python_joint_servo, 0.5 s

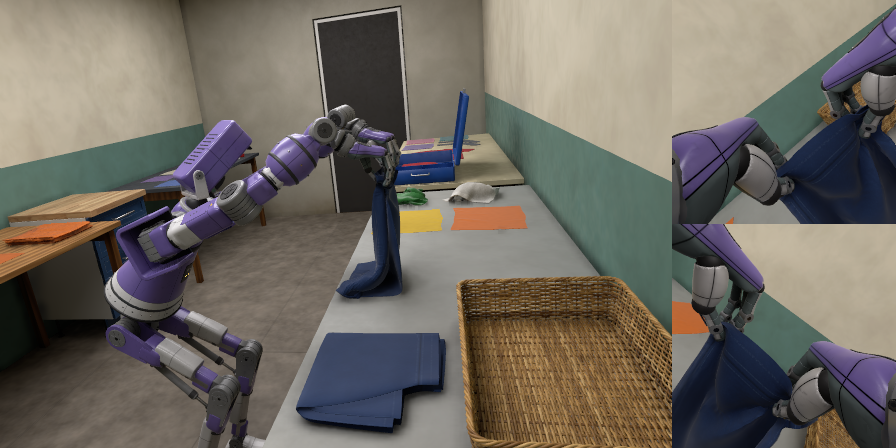R joints 145 12 -65 43 -112 71 -163, 748 -60 328, 26 11 -96, 93 24 28, 0, tips 15 39 125, 21 55 126, 4 52 126, -12 47 122. L joints 147 8 -60 34 66 -72 11, 754 65 346, 26 -11 -96, -93 24 -28, 0, tips 15 -40 123, 19 -54 125, 5 -53 125, -13 -48 122. Torso joints 255. Base. Camera 917 -1375 608, -23 93 -28, 97 20 -12
right.servo_j([2.536, 0.204, -1.138, 0.753, -1.954, 1.245, -2.842])
right.gripper.move(0.000)
right.move_thumb(0.015, 0.039, 0.125)
right.move_index(0.021, 0.055, 0.126)
right.move_middle(0.004, 0.052, 0.126)
right.move_ring(-0.012, 0.047, 0.122)
left.servo_j([2.565, 0.134, -1.051, 0.593, 1.144, -1.253, 0.196])
left.gripper.move(0.000)
left.move_thumb(0.015, -0.040, 0.123)
left.move_index(0.019, -0.054, 0.125)
left.move_middle(0.005, -0.053, 0.125)
left.move_ring(-0.013, -0.048, 0.122)
torso.move(0.255)
base.move(0.000, 0.000, 0.000)

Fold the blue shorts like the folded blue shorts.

right.servo_j([2.538, 0.216, -1.138, 0.781, -1.956, 1.254, -2.827])
right.move_thumb(0.016, 0.053, 0.120)
right.move_index(0.021, 0.045, 0.122)
right.move_middle(0.004, 0.048, 0.124)
right.move_ring(-0.013, 0.047, 0.122)
left.servo_j([2.569, 0.142, -1.051, 0.612, 1.144, -1.267, 0.205])
left.move_thumb(0.018, -0.062, 0.113)
left.move_index(0.020, -0.039, 0.119)
left.move_middle(0.005, -0.046, 0.122)
base.move(0.093, 0.000, 0.000)
